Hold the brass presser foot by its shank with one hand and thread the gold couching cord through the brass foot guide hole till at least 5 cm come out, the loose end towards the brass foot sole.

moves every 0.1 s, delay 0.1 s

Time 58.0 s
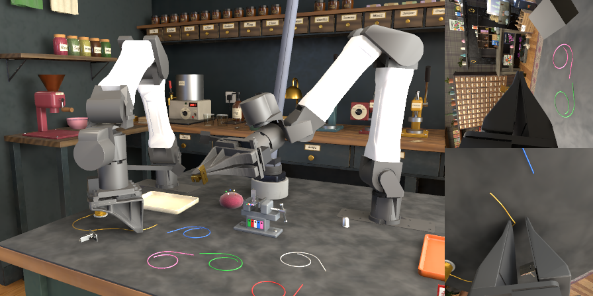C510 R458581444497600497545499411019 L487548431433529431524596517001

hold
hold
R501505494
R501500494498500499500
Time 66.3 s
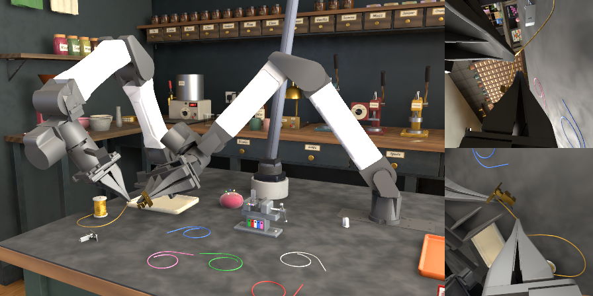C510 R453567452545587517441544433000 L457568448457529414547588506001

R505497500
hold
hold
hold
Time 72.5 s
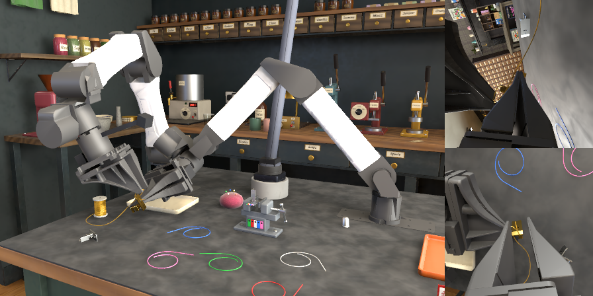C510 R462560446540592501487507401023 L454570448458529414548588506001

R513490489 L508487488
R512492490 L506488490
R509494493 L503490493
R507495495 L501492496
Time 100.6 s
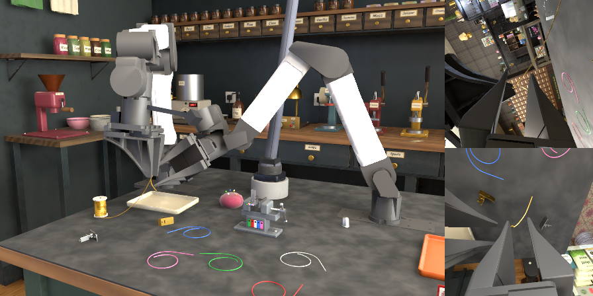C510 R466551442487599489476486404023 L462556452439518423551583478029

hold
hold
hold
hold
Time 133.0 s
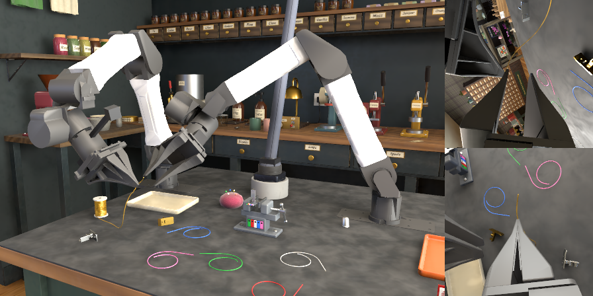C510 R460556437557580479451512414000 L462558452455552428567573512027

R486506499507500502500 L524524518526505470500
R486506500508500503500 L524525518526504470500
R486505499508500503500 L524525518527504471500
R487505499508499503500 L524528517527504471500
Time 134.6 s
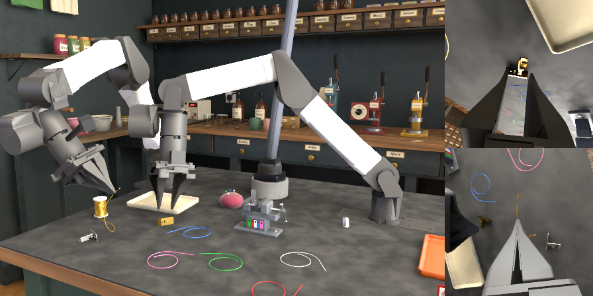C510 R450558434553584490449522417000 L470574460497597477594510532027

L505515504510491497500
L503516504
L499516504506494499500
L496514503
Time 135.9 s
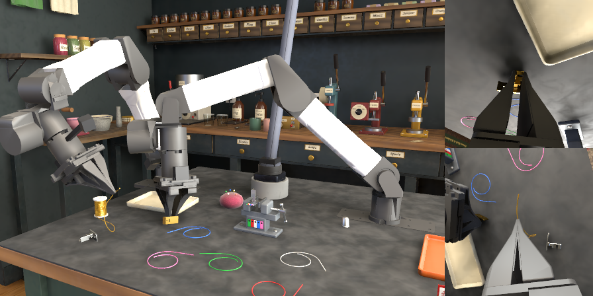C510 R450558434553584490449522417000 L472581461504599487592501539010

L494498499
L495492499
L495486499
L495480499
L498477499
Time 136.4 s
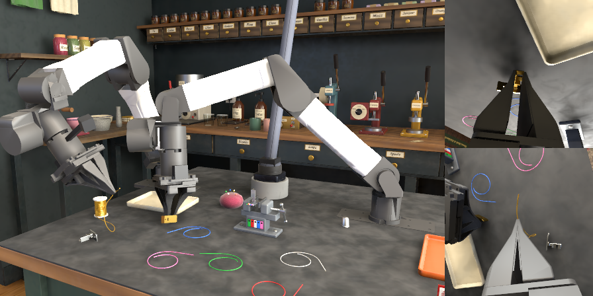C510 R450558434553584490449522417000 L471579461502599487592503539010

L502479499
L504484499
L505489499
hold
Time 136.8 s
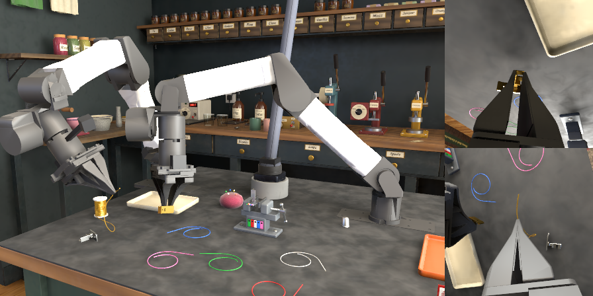C510 R450558434553584490449522417000 L470574461501599487592505540010

L503495500
hold
hold
R499502504 L496498496497499504500
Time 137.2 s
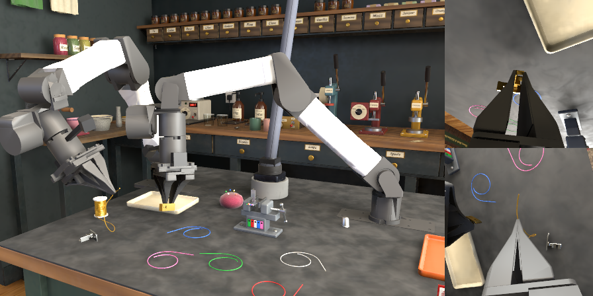C510 R450558434553584490449522417000 L471573461502599487592504539010

R499503508502499502500 L491500492493498508500
R499506512502498502500 L486500488489498514500
R497507514503497503500 L479499484485497520500
R495508516503496503500 L475498481483497524500
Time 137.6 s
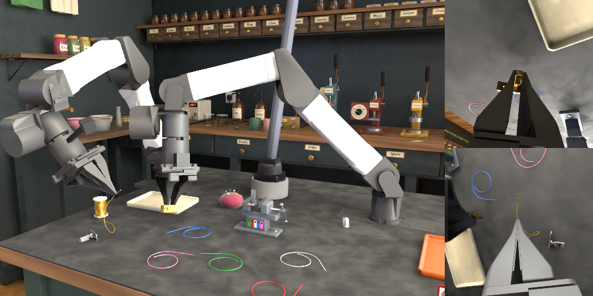C510 R450559436553584492450524417000 L472574460499598483591508539010

R493509517503496504500 L472496479481497527500
R492509520503496504500 L470495477480497529500
R492509522503496504500 L470493476480497530500
R491508522503495504500 L469491475479497531500
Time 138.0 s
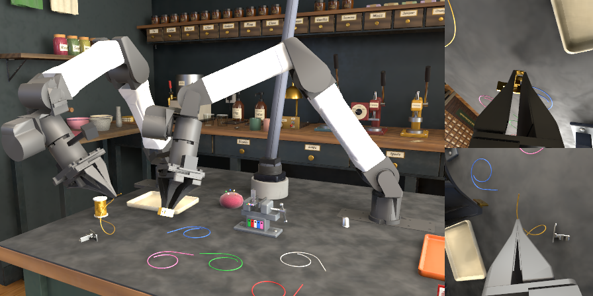C510 R449562440551586496451525417000 L470575456482593468588530537010

R491509521503495504500 L469489475479497531500
R491509521503495504500 L469488476479497530500
R493509521504495504500 L469486477478498530500
R494508520504495504500 L469486478478498530500
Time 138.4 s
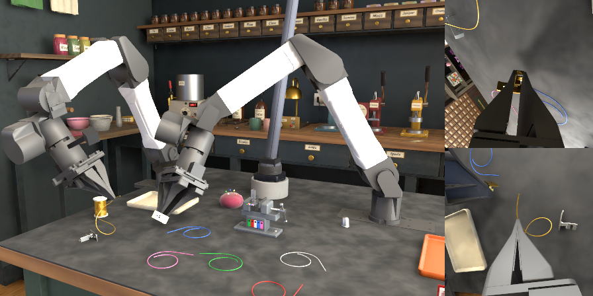C510 R446565446549587500453527416000 L467577450464580453578554532010

R495508518504495503500 L469487480478498530500
R497508515504495503500 L468485482478498530500
R499509513504495503500 L467482485478498529500
R501510509504496503500 L468480488479498527500
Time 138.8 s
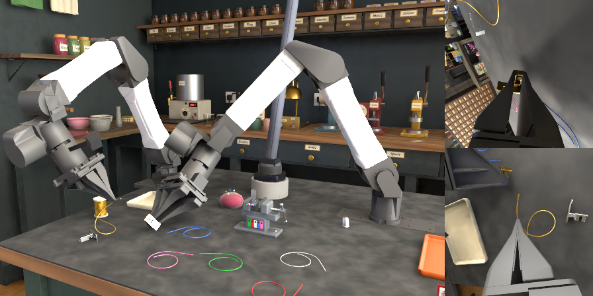C510 R445567450547588505455529415000 L462579446450562440565573520010

R501510506504496503500 L470479491481497525500
R501509503 L475479493485497521500
R501508501 L481480494488498517500
L487483495492498512500
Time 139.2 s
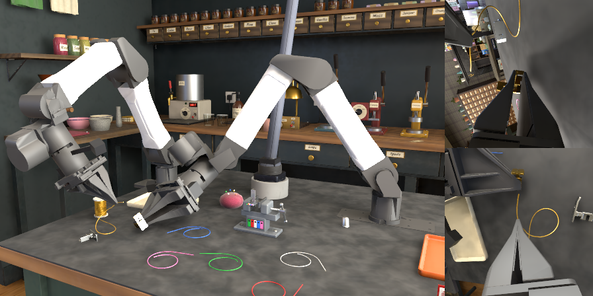C510 R446569452546589509457531415000 L455578445441541431550586508010

hold
hold
hold
R502508500502499503500
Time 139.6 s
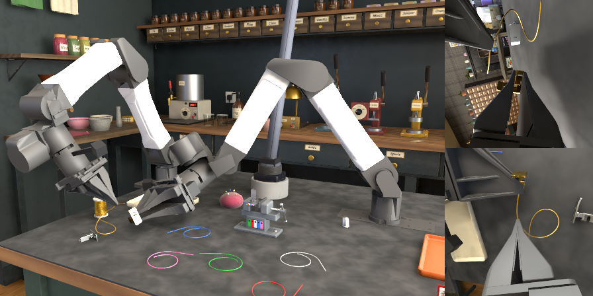C510 R446570452545589509457531415000 L453575444438534429543590505010

R505513499504498505500
R508517498505497506500 L500498499
R508517497505498507500
R506513497504499506500
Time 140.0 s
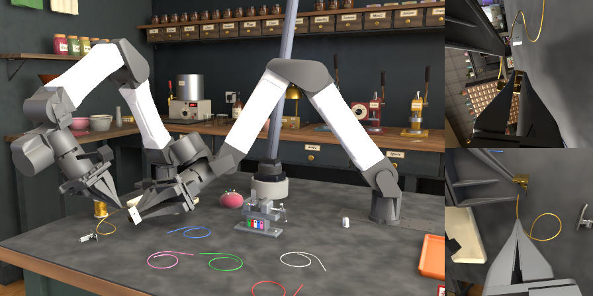C510 R449572452543589513459532415000 L453574444438533429543590505010

R504508496503500505500
R502504496
hold
hold
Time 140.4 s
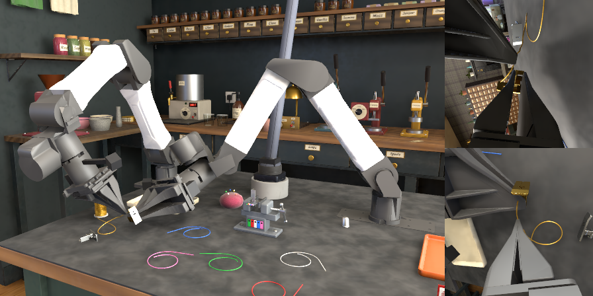C510 R451574451539591516459533415000 L453574444438533429543590505010

R499502499
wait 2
R498497500
R496493500
R496491500
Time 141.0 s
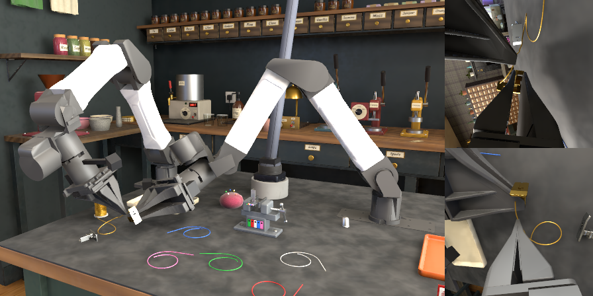C510 R451574450539591516458533415000 L453574444438533429543590505010

R497492502
hold
hold
hold
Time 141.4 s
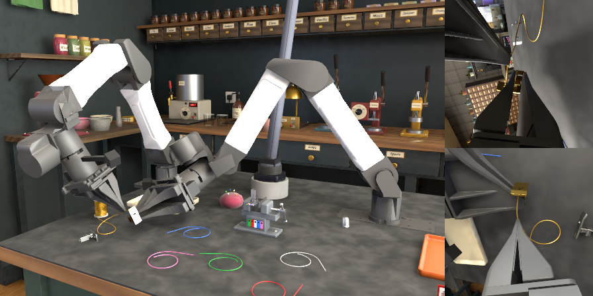C510 R450572450539591516458533415000 L453574444438533429543590505010

hold
R499500499
R499501498
R500502497
R501502497
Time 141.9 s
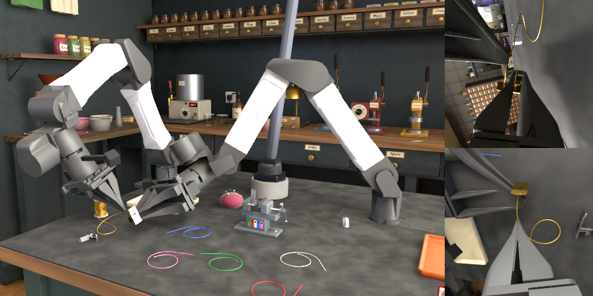C510 R450572450538591516458533415000 L453574444438533429543590505010

R502501497
R502500497
R504500496
R505499496
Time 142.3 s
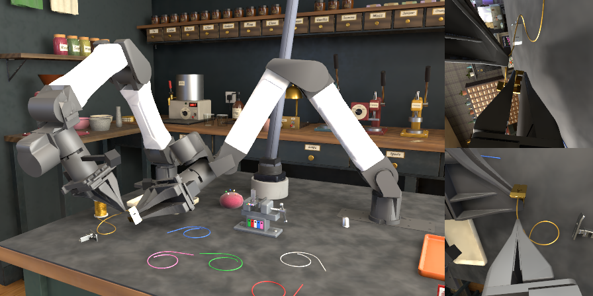C510 R451572449538591516459532415000 L453574444438533429543590505010

hold
hold
hold
hold
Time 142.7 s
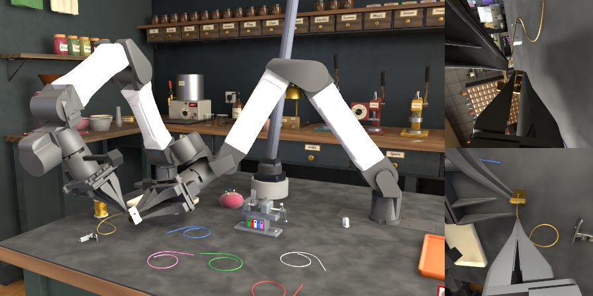C510 R452572448538591516458532415000 L453574444438533429543590505010

L498498501
L497498502
R500499502 L495499504
R499499504 L495501506
R497499506 L494502508
R496499507 L494503508
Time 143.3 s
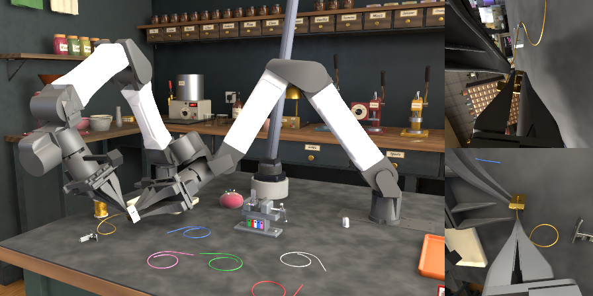C510 R451572448538591516458532415000 L452574445438532429542591504010

R495499507 L494503507
R495498507 L495503506
R496499506 L497503504
R497499505
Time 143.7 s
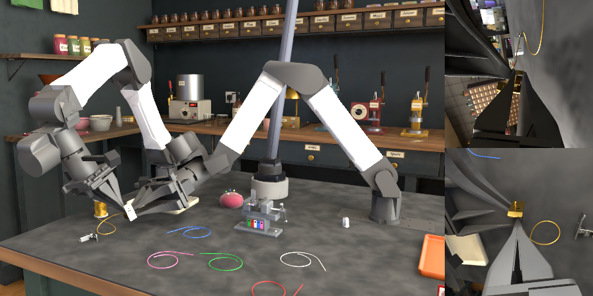C510 R450572449538591516457533416000 L449574448437532429542591504010

hold
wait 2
R499496501
R499494500 L501502500
R500493498
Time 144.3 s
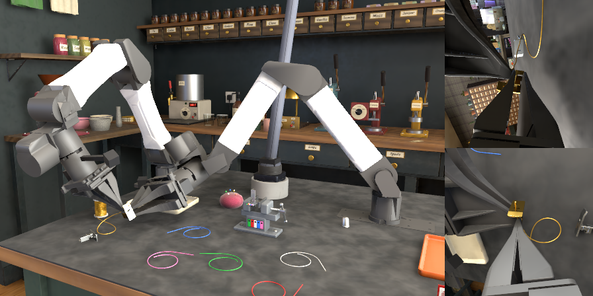C510 R449572450538591516457533416000 L449574448438532429542591504010

R501494498
R502496499
R502498500501500500515
hold
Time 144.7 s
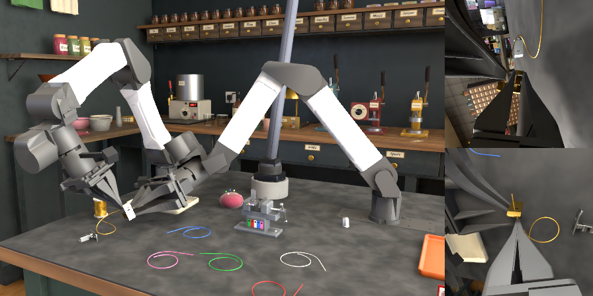C510 R450571449538591516458532415000 L449574449438532429542591504010

hold
hold
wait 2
R497494501
R495489500501500500505
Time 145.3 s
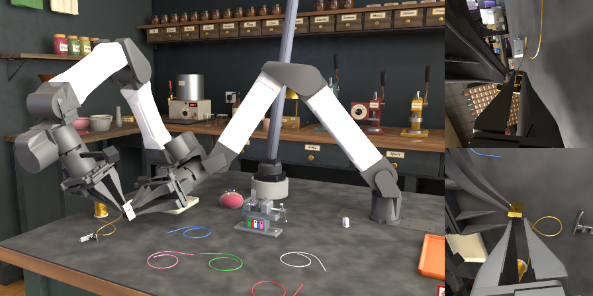C510 R450571449538591516458532415015 L449574449438532429542591504010

R500485497
R509485494501500500503
R517487493
R520490492501501500500
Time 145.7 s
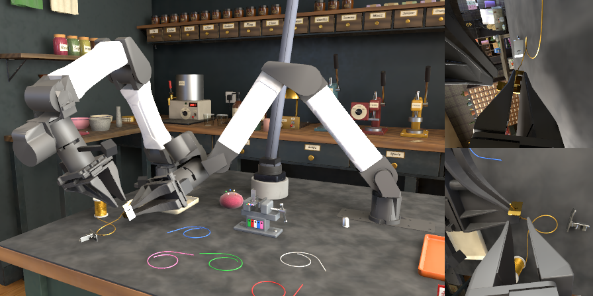C510 R449567447537592515458531415022 L449574449438532429542591504010

R517498493501502499500
R513506495
R508509497
R504509497
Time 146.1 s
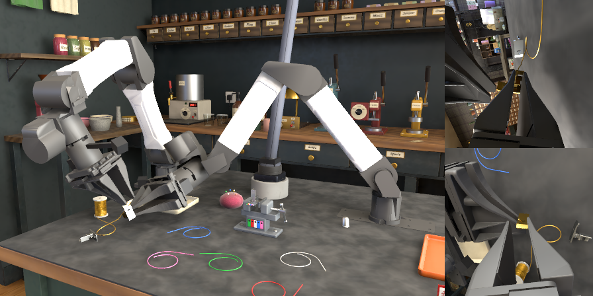C510 R454566446537591516459532415022 L449574449438532429542591504010

R501506497499502500500
hold
hold
hold
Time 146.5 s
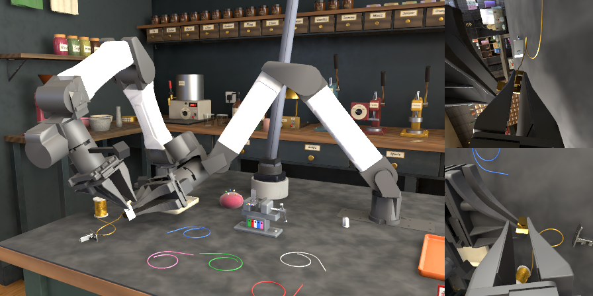C510 R455568446538591516458532415022 L449574449438532429542591504010

R501500498499501500478
hold
R502499497
R502498496
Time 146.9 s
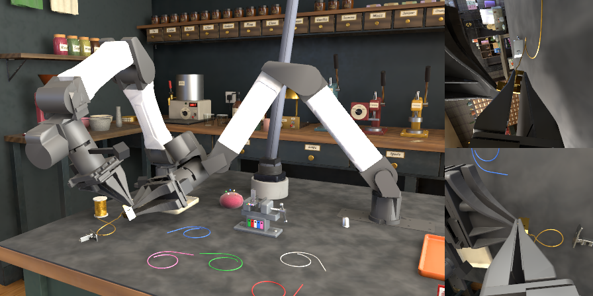C510 R455568446538591516458532415000 L449574449438532429542591504010

R504497495499501499500
R505496493
R507496492499501498500
R510496491
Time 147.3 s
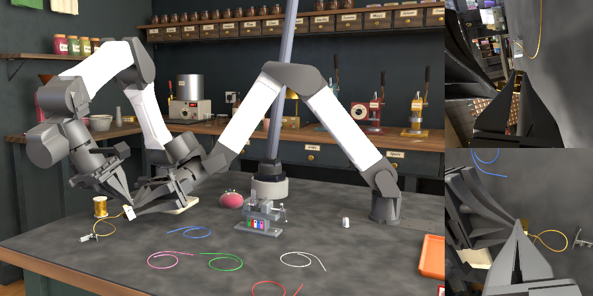C510 R456568445537592515458531415000 L449574449438532429542591504010

R511497491499502497500
R512497491
R512497490499502497500
R512497488499502497500
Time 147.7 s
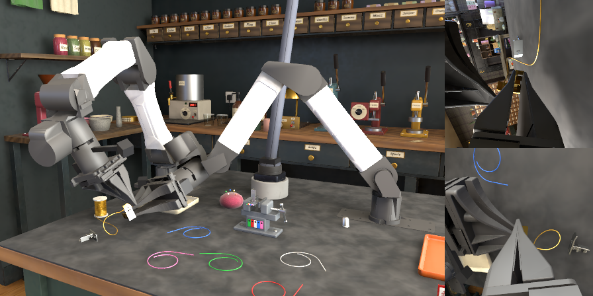C510 R458567443538591514458530414000 L449574449438532429542591504010

R512496487499502497500
R512496487499502497500
R513496487499502497500
R514496487499503496500
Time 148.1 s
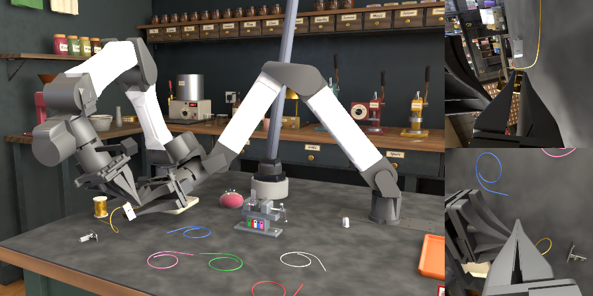C510 R461566439540591512458530414000 L449574449438532429542591504010

R515496487
R514496487499503496500
R512496489
R510497491499502497500
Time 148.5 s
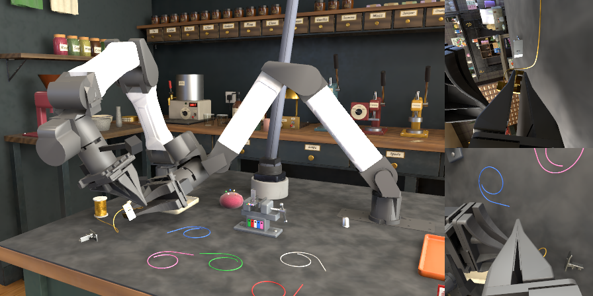C510 R465565436542590511458529414000 L449574449438532429542591504010

hold
hold
hold
hold
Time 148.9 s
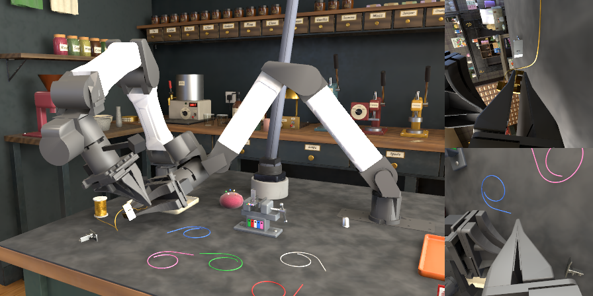C510 R467564434543590510458530414000 L449574449438532429542591504010

R501499497500501499522
hold
hold
R502500498500501499500
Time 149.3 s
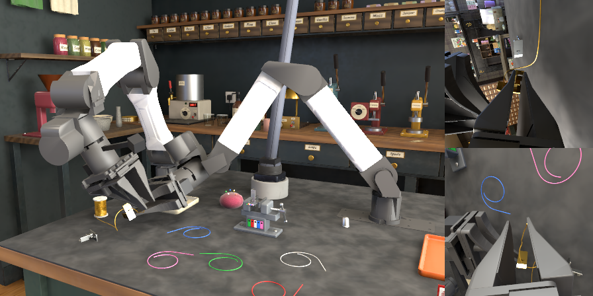C510 R467564434543590509458529414022 L449574449438532429542591504010

R501499499
R500495500499501498500
R499490500497502496500
R498484500496502494500
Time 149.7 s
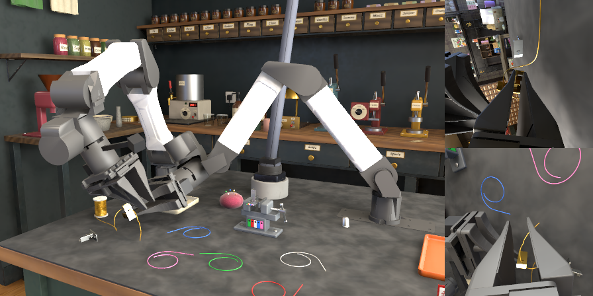C510 R467564434544590509457529414022 L449574449438532429542591504010

R497479499494502493500
R498480498494502493500
R500483499
hold
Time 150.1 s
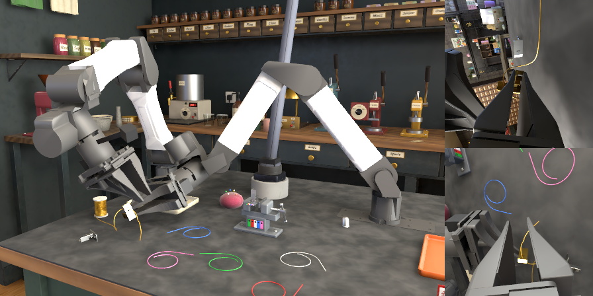C510 R465559433548588504456527414022 L449574449438532429542591504010

R502492500
hold
hold
R497496495497500499500 L502500500503500496500
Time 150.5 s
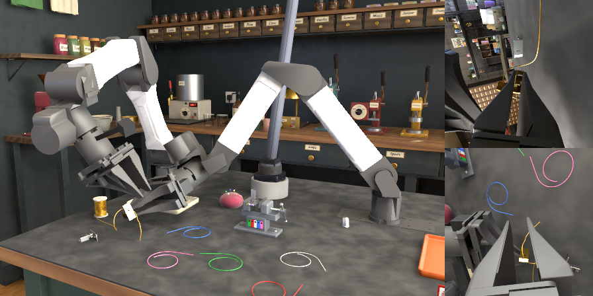C510 R465558433549587503456527414022 L449574449438532429542591504010

R493497491495501501500 L503499502506501492500
R489496487492501502500 L506499505510503486500
R487495484490502504500 L509502508513505481500
R484493482488502505500 L514509509515506477500
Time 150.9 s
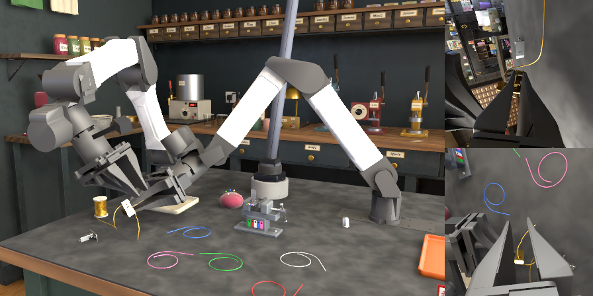C510 R463557432549587499455525414022 L448571449438537431546589507010

R483491481487502506500 L519516510517506473500
R481490480488502506500 L523521512517506471500
R481491480488502507500 L525523513518507471500
R481491480489502507500 L527523513518507471500
